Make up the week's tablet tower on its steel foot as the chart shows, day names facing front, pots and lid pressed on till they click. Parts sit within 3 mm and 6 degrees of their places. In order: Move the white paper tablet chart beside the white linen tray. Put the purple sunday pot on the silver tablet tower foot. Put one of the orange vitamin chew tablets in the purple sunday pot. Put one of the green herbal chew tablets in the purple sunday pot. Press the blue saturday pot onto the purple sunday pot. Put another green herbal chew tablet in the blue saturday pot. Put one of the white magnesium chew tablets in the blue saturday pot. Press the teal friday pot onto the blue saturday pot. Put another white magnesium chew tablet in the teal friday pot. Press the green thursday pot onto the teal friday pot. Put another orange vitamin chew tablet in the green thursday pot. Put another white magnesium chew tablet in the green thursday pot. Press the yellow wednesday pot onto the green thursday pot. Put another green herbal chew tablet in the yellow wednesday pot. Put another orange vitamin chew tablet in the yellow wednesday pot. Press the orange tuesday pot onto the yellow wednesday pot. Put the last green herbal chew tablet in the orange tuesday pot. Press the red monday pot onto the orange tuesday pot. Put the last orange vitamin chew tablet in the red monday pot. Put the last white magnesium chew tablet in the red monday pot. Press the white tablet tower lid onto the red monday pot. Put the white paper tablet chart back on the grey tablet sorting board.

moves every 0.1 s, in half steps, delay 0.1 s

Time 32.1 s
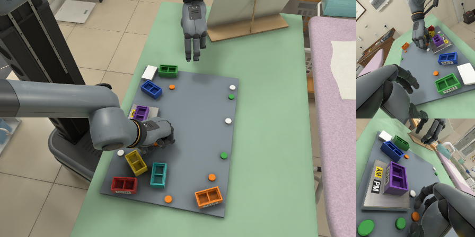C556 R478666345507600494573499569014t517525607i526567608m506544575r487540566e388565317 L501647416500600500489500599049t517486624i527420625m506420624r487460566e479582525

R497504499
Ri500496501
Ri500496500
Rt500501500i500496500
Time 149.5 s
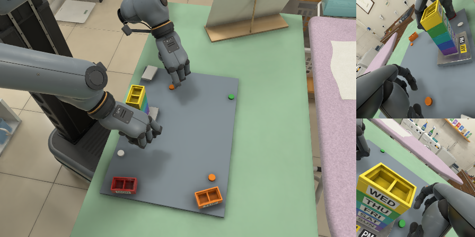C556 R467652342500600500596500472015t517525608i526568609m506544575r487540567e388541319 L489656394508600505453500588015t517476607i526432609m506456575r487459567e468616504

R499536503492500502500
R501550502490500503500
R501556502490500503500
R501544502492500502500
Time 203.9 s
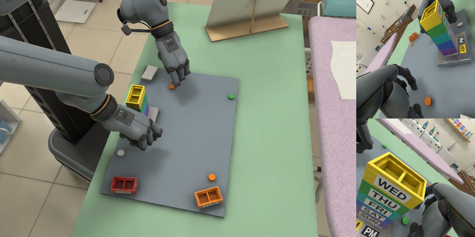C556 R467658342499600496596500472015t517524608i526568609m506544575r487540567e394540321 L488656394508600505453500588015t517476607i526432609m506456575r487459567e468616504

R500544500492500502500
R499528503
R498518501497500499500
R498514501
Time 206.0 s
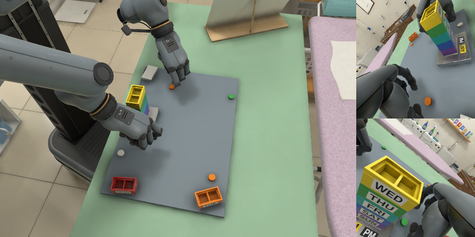C556 R467656342499600497596500472015t517524608i526568609m506544575r487540567e395540322 L488656394508600505453500588015t517476607i526432609m506456575r487459567e468616504

R500544500491500501500
R498528501
R498518501497500499500
R500514500
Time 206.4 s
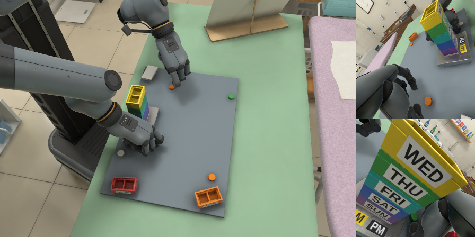C556 R467666343498600492596500472015t517524608i526568609m506544575r487540567e399548322 L489656394508600505453500588015t517476607i526432609m506456575r487459567e468616504

R498510501
hold
hold
R497494499505500501500
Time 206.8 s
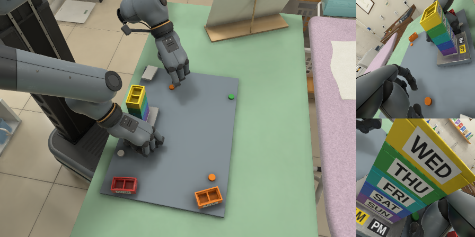C556 R467666342498600491596499472014t517525607i526568608m506544575r487540567e399549322 L488656394508600505453500588015t517476607i526432609m506456575r487459567e468616504

R499476498512500500500
R501450497512500497500e478456499
R499436498511500498500
R500444500506500499500
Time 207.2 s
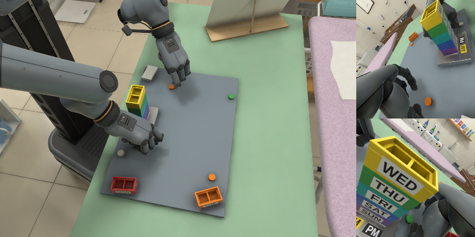C556 R467659342499600498596501472015t517524608i526568609m506544575r487540567e396544321 L489656394508600505453500588015t517476607i526432609m506456575r487459567e468616504

R499464503
R500484500
hold
hold
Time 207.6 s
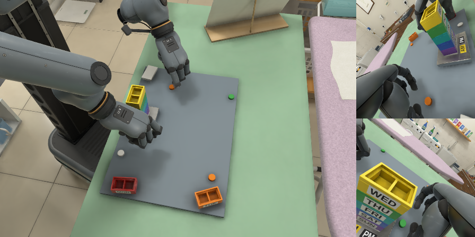C556 R467653342499600500596501472015t517524608i526568609m506544575r487540567e393537322 L488656394508600505453500588015t517476607i526432609m506456575r487459567e468616504

hold
R498516501496500500500
R499534503492500502500
R501548502489500502500
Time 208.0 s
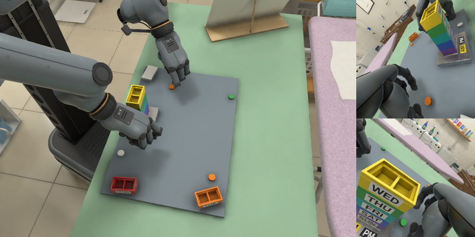C556 R467655342499600498596501472015t517524608i526568609m506544575r487540567e394538322 L488656394508600505453500588015t517476607i526432609m506456575r487459567e468616504

R502552499489500502500
R500542500492500502500
R498530501496500500500
R499520503497500499500
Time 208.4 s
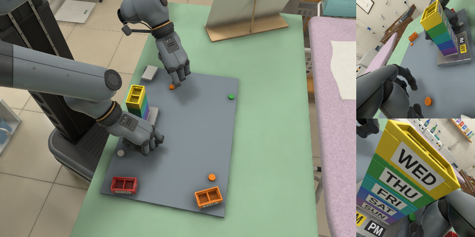C556 R467665342497600492596501472015t517524608i526568609m506544575r487540567e399546322 L489656394508600505453500588015t517476607i526432609m506456575r487459567e468616504

R498512501
R498508501
hold
hold
R497492499506500499500
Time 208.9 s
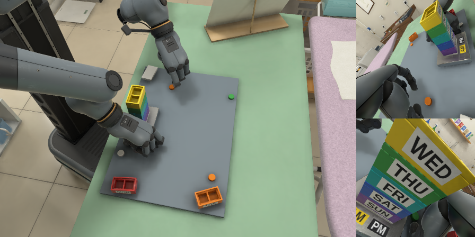C556 R467666342498600491596500472015t517525607i526568609m506544575r487540567e400548322 L488656394508600505453500588015t517476607i526432609m506456575r487459567e468615504

R499474498511500498500
R501452497512500497500
R497438499511500498500
R498446501506500499500e482452506
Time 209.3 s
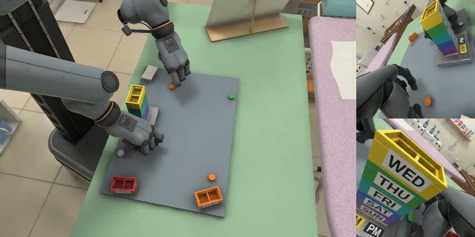C556 R467661342499600497596500472015t517524608i526568609m506544575r487540567e396544321 L489656394508600505453500588015t517476607i526432609m506456575r487459567e468616504

R500462500
R502482499
hold
hold
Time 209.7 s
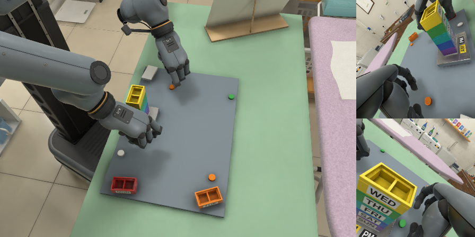C556 R467652342500600500596500472015t517524608i526568609m506544575r487540567e393537322 L488656395508600505453500588015t517476607i526432609m506456575r487459567e468616504

hold
R499516503496500500500
R499534503492500502500
R501550502490500503500
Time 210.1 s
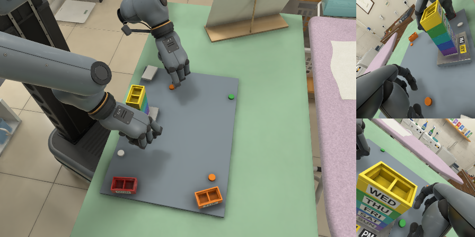C556 R467654342499600499596500471015t517524608i526568609m506544575r487540567e394538322 L488656394508600505453500588015t517476607i526432609m506456575r487459567e468616504

R503554501489500502500
R500544500
R498528501496500500500
R498518501
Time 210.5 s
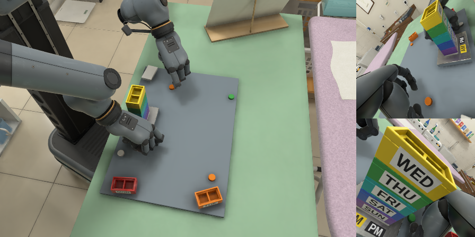C556 R467664342498600492596500472015t517524608i526568609m506544575r487540567e399546322 L489656394508600505453500588015t517476607i526432609m506456575r487459567e468616504

R500514500
hold
hold
hold
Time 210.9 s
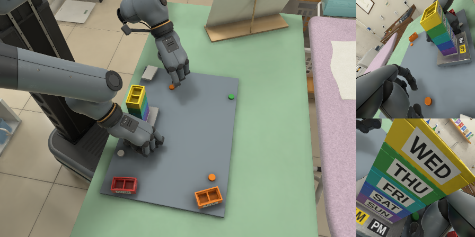C556 R467666342498600491596500472014t517525607i526568608m506544575r487540567e400548322 L488656395508600505453500588015t517476607i526432609m506456575r487459567e468616504

R499492498504500500500
R499476498511500498500
R499452498512500497500
R497436499510500497500
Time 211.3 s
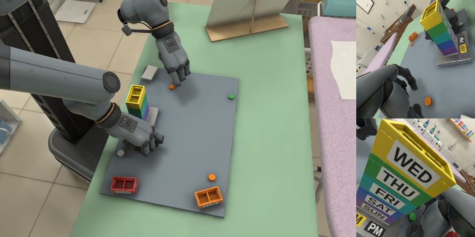C556 R467663342498600496596500472015t517524608i526568609m506544575r487540567e398546321 L489656394508600505453500588015t517476607i526432609m506456575r487459567e468616504

R498444501506500499500
R501464502
R502484499
R502496499
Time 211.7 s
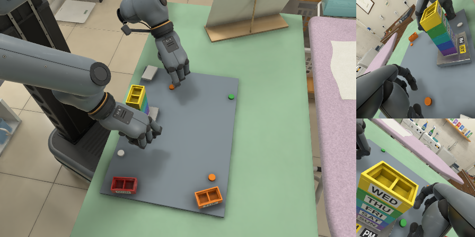C556 R467653342500600500596500472015t517524608i526568609m506544575r487540567e393538321 L488656394508600505453500588015t517476607i526432609m506456575r487459567e468616504

R500500500
hold
R498502501
R501516502496500500500
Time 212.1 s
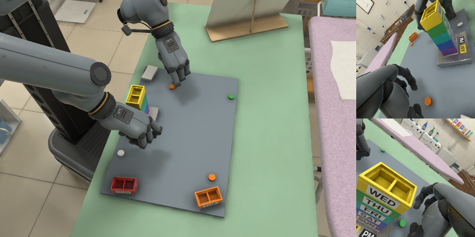C556 R467653342499600500596501472015t517524608i526568609m506544575r487540567e392537322 L488656394508600505453500588015t517476607i526432609m506456575r487459567e468616504

R501534502491500501500
R500548500489500502500
R500554500490500503500
R498544501492500502500
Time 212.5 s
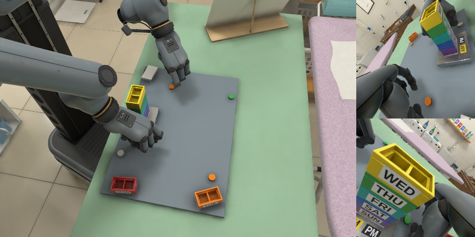C556 R467661342498600494596500472015t517524608i526568609m506544575r487540567e396542321 L488656394508600505453500588015t517476607i526432609m506456575r487459567e468616504

R499528503
R500518500497500499500
R499514498
hold
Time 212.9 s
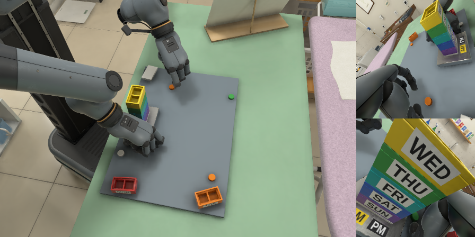C556 R467666342498600491596500472015t517524608i526568609m506544575r487540567e399548322 L488656394508600505453500588015t517476607i526432609m506456575r487459567e468616504

R497508499
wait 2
R497494499504500500500
R497476499511500498500
R501450497512500497500
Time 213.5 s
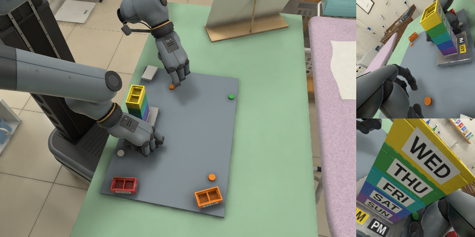C556 R467666342498600492596500472015t517524608i526568609m506544575r487540567e398548321 L488656395508600505453500588015t517476607i526432609m506456575r487459567e468616504

R499438498512500497500
R500446500
R500464500
R501482502
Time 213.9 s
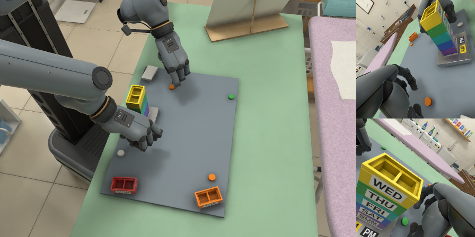C556 R467655342500600500596500472015t517524608i526568609m506544575r487540567e392540321 L488656394508600505453500588015t517476607i526432609m506456575r487459567e468616504

R500494500
hold
hold
R498518501497500502500
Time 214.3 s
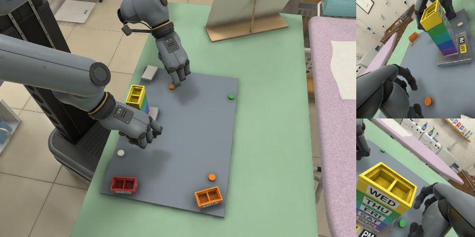C556 R467653342500600500596500472015t517524608i526568609m506544575r487540567e392538321 L489656394508600505453500588015t517476607i526432609m506456575r487459567e468616504

R501536502492500502500
R501550502490500503500
R502554499490500503500
R500544500492500502500
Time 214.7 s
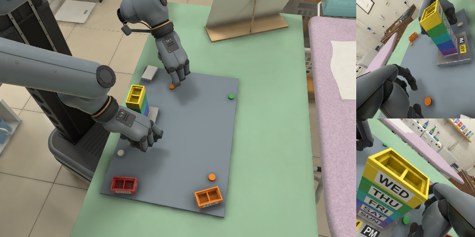C556 R467659342498600495596501472015t517524608i526568609m506544575r487540567e396543321 L488656394508600505453500588015t517476607i526432609m506456575r487459567e468616504

R499528503495500499500
R499518503497500499500
R498514501
R499510498
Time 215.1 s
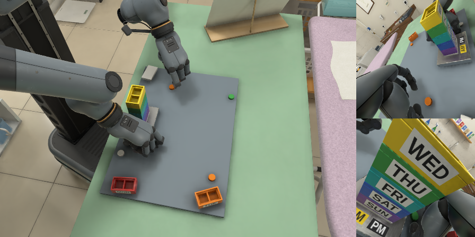C556 R467666342497600491596500472015t517524608i526568609m506544575r487540567e399548322 L488656394508600505453500588015t517476607i526432609m506456575r487459567e468616504

hold
hold
R497494499504500500500
R498476497510500497500
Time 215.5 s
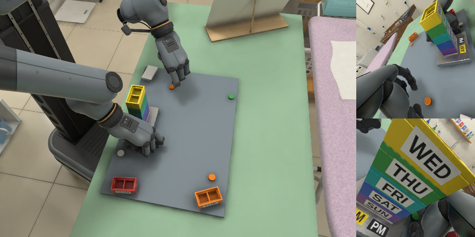C556 R467666342497600492596500472014t517525607i526568608m506544575r487540567e399549322 L488656395508600505453500588015t517476607i526432609m506456575r487459567e468616504

R500450496511500496500e476456498
R497438499511500498500e472446500
R499444503506500499500e479456503
R501462502
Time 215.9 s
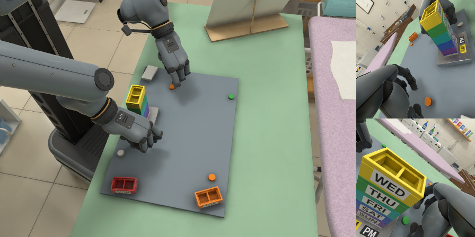C556 R467656342499600499596500472015t517524608i526568609m506544575r487540567e394541321 L488656394508600505453500588015t517476607i526432609m506456575r487459567e468616504

R502482499
hold
R500500500
hold
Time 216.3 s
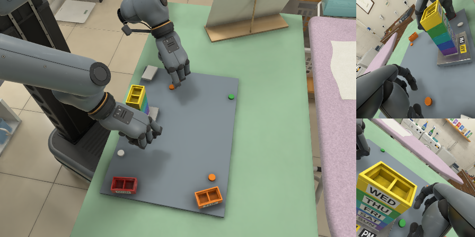C556 R467653342500600500596500472015t517524608i526568609m506544575r487540567e392537321 L489656394508600505453500588015t517476607i526432609m506456575r487459567e468616504

R500502500
R501516502496500500500
R499534503492500502500
R499548503492500502500
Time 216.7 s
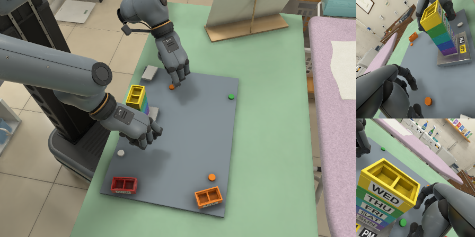C556 R467655342499600498596500472015t517524608i526568609m506544575r487540567e393538321 L488656394508600505453500588015t517476607i526432609m506456575r487459567e468616504

R501554502492500502500
R500544500492500502500
R500528500494500501500
R501518502
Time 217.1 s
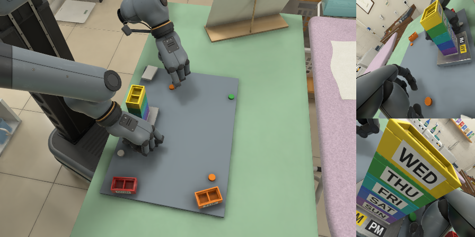C556 R467665342497600492596501472015t517524608i526568609m506544575r487540567e398546322 L489656394508600505453500588015t517476607i526432609m506456575r487459567e468616504

R498514501
hold
hold
hold
R497494499504500500500
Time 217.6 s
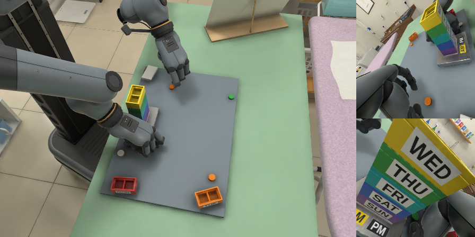C556 R467666342498600491596500472014t517525607i526568608m506544575r487540567e399549322 L488656395508600505453500588015t517476607i526432609m506456575r487459567e468616504

R497476499511500498500
R499450498511500496500
R499436498510500497500
R500446500506500499500e481452504
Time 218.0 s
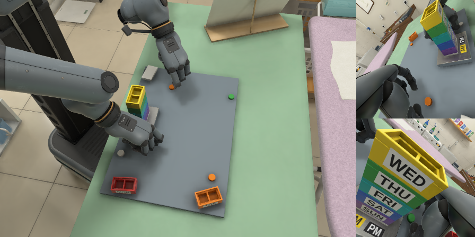C556 R467661342499600497596500471015t517524608i526568609m506544575r487540567e395544321 L489656394508600505453500588015t517476607i526432609m506456575r487459567e468616504

R501464502e491468505
R501482502e498482504
hold
hold
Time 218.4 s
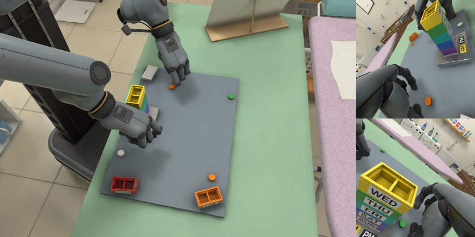C556 R467653342500600500596500471015t517524608i526568609m506544575r487540567e392537321 L488656394508600505453500588015t517476607i526432609m506456575r487459567e468616504

hold
R500516500497500502500
R500536500492500502500
R500550500490500503500
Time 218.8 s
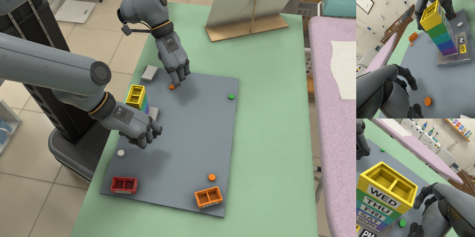C556 R467654342499600499596500471015t517524608i526568609m506544575r487540567e393538322 L488656394508600505453500588015t517476607i526432609m506456575r487459567e468616504

R500554500489500502500
R500542500491500501500
R498528501
R498518501
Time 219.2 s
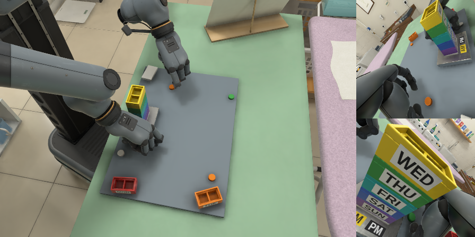C556 R467664342497600492596500472015t517524608i526568609m506544575r487540567e398546322 L489656394508600505453500588015t517476607i526432609m506456575r487459567e468616504

R498514501
R498510501
hold
hold
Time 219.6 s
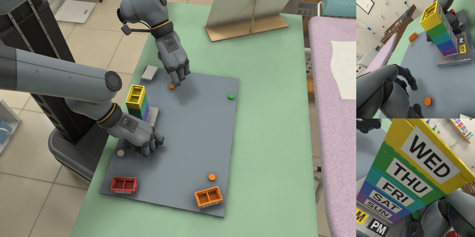C556 R467666342498600491596499472015t517525607i526568609m506544575r487540567e399548322 L488656395508600505453500588015t517476607i526432609m506456575r487459567e468616504

R499494498505500501500
R499476498509500499500
R501450497511500498500
R498436501511500498500
